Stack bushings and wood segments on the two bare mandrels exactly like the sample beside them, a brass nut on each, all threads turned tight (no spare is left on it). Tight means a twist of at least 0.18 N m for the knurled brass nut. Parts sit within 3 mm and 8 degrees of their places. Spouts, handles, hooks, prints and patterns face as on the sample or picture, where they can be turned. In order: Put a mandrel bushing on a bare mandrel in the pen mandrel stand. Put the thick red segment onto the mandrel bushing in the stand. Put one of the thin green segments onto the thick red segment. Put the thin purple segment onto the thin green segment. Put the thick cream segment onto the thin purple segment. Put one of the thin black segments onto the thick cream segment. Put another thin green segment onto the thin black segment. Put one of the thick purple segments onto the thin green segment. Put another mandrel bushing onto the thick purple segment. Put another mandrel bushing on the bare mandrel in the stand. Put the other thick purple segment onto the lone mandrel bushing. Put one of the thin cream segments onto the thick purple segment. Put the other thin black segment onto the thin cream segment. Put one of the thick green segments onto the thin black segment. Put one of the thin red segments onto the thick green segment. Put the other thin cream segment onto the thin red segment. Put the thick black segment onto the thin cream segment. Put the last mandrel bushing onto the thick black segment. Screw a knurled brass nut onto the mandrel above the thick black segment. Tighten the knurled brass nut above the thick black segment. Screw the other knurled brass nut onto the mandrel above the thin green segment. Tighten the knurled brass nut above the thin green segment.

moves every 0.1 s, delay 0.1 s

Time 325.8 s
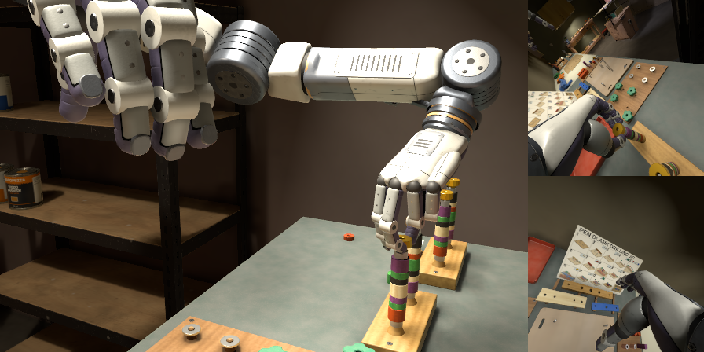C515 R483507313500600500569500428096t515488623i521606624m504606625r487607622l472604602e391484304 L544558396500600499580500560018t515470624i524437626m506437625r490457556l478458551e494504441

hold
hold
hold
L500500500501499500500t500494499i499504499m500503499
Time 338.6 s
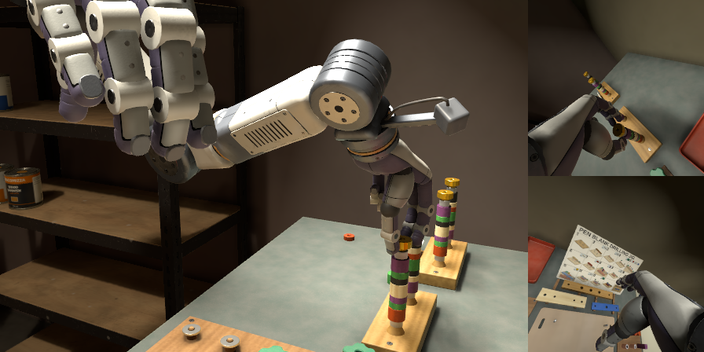C515 R483507313500600500569500428096t515488623i521606624m504606625r487607622l472604602e391484304 L544558395501600499435500424026t515474624i524433626m507433625r490460566l478461560e470534434

L499500501501497501500t500496500i500506500m500505500
L499500500500504500500t500501500i500506500m500505500
L500500500500516500500t500499500i500502500m500501500
L500501499500527500500t500493498i499504498m499502498r500500499l501499499
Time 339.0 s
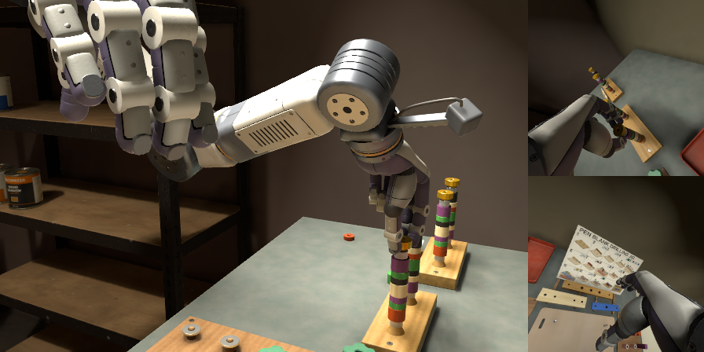C515 R483507314500600500569500428096t515488623i521606624m504606625r487607622l472604602e391484304 L544557396500600500438500422020t515473624i524438626m507437626r490460566l478461560e471533432

L499501499500540500500t501487497i499505498m499504498r500500497l501500497
L499500500500549500500t501486496i499507497m500505497
L499500501500554500500r500500497l501500497e498499558
L500500501500555500500i498509498m500507498r500500497l501500497
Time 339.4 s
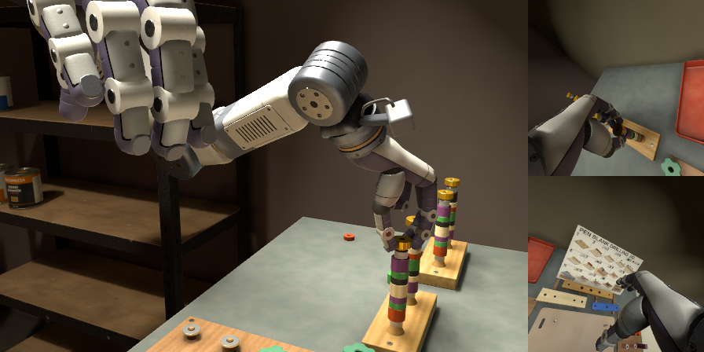C515 R483507313500600500569500428096t515488623i521606624m504606625r487607622l472604602e390484304 L544558396500600500406500467018t515470624i524437626m506437625r490460563l479461557e469536446

L500499501499555500500i498509498
L500499501499555501500r500500497l500500498
L500500500499556501500t500488497r500500497l500500498
L500500501499555500500
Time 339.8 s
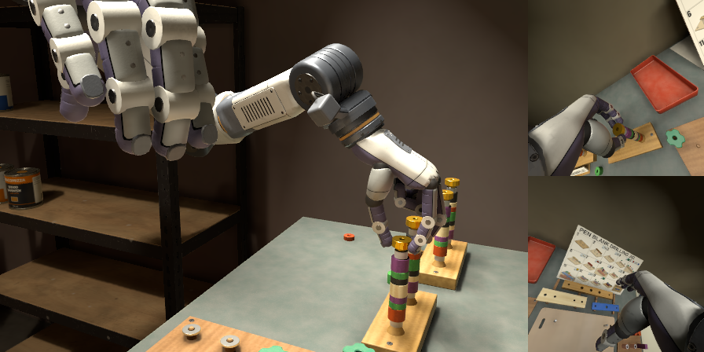C515 R483507313500600500569500428096t515488623i521606624m504606625r487607622l472604602e390484304 L544558396500600501408499540017t516470624i524437626m506437625r491460560l479461554e471531466

L500500501499555500500r500499498l500499498
L500500501499555500500
L501500501500555501500e520483489
L501500501500555501500r499499499l500499499
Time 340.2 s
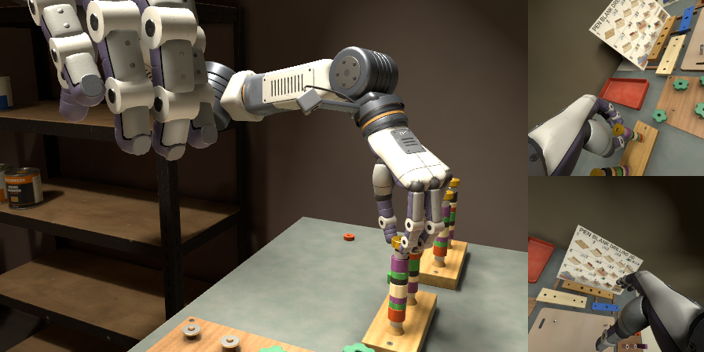C515 R483507313500600500569500428096t515488623i521606624m504606625r487607622l472604602e390484304 L544558396500600501460500592017t515470624i524438626m506437625r491459558l479460552e477521475

L501500501500556501500
L501500501499556501500
L501500501499555500500r500499499l500499499
L501500500500556500500
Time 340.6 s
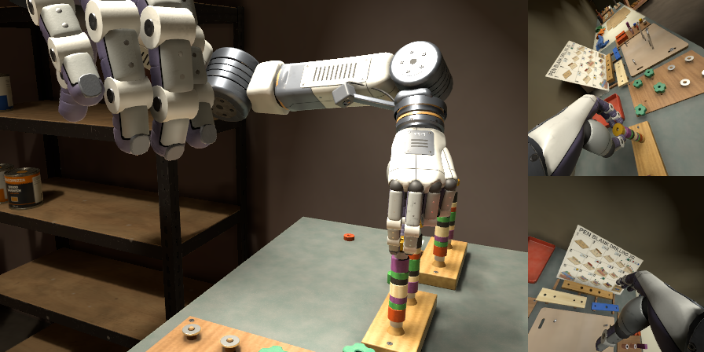C515 R483507313500600500569500428096t515488623i521606624m504606625r487607622l472604602e391484304 L544558396500600500533500595017t515470624i524438626m506437625r490459557l478459552e486515463

L501500500501550500500
L501500500501542500500
L501499500501527500500
hold
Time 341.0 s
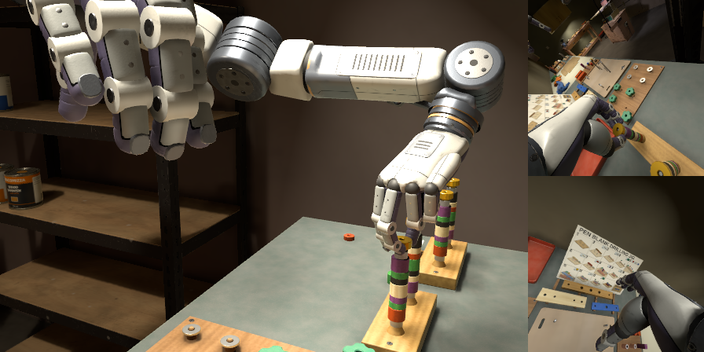C515 R483507313500600500569500428096t515488623i521606624m504606625r487607622l472604602e391484304 L544558396500600499582500557017t515470624i524438626m506438625r490458556l478458551e494504442

hold
hold
hold
L500500500500498500500t500493498i499505498m500503498
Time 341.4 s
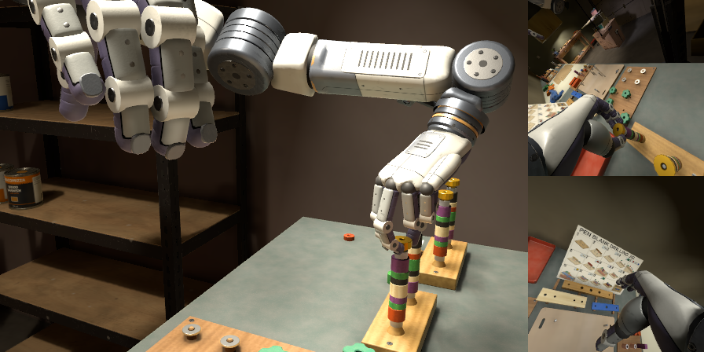C515 R483507314500600500569500428096t515488623i521606624m504606625r487607622l472604602e391484304 L544558396500600500585500552017t515470624i524438626m506438625r490458556l478458551e495501437

L500500500500496500500t500499500i500501500m500501500
L501500501500490500500t500502500i500498500m500498500
L501500501501482500500t500503500i500496500m500496500
L500501501501466500500t500506500i500492500m500494500r500501501l500501501
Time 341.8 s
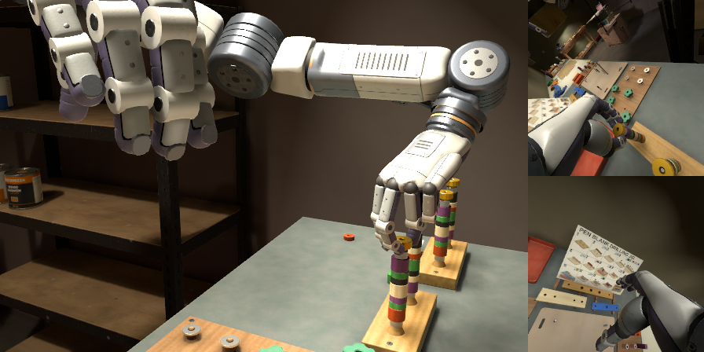C515 R483507313500600500569500428096t515488623i521606624m504606625r487607622l472604602e391484304 L544558396500600500580500560021t515472624i524436626m506436626r490458556l478458551e494503440

L500501501500452500500t500504500i499493499m500495500r500503503
L499500501499444500500t500502500i500497499m500497500r500501506l501502505
L499499501499442500500r500501505l501501504
L499499500499442500500
